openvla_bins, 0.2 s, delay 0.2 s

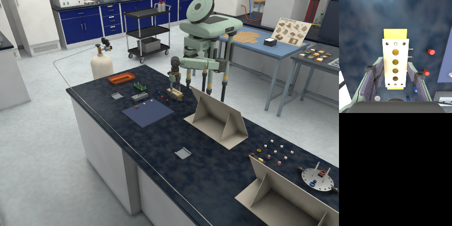R 44 -185 1992, 0 83 56, -77 36 -52, 55. Base. Camera 1027, 0 -83 -56

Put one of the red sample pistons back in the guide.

128 128 128 128 128 128 139 128 128 128
